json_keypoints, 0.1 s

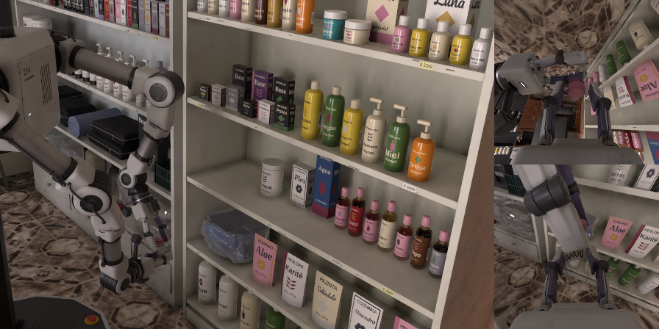R 432 122 555, 44 89 -15, 89 -41 19, 39. L 422 123 610, 43 -30 -85, 53 85 -3, 44. Camera 756 -1383 1508, -4 92 -38, 100 6 4
{"right": {"points": [379.8, 15.2, 573.4, 405.8, 133.6, 549.5, 458.4, 109.7, 560.6]}, "left": {"points": [370.6, 158.5, 712.3, 438.7, 149.6, 608.9, 405.0, 95.7, 610.9]}}

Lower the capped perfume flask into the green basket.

{"right": {"points": [379.7, 15.2, 573.3, 410.4, 131.5, 550.6, 453.7, 111.7, 559.8]}, "left": {"points": [355.5, 167.6, 698.1, 438.9, 149.1, 608.0, 405.0, 95.4, 610.1]}}
